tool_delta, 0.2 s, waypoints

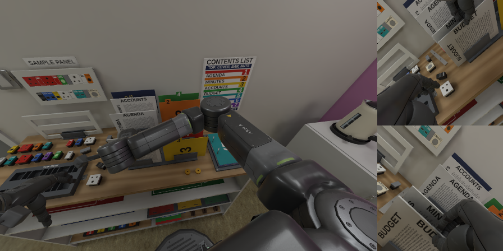R -232 424 334, -5 95 30, -30 -30 91, 0, tips 16 40 123, 21 53 125, 3 52 124, -13 50 122, -27 50 109. L -391 436 135, 0 100 0, 8 0 -100, 96, tips 15 12 123, 21 -106 124, 4 -106 125, -13 -107 122, -28 -104 102. Base. Camera 579, 1 67 74, 100 -1 0

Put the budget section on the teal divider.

R499506482506501500500t505534481i498479489m501492495r502492496l500500500 L500500500500500500500 B500500500
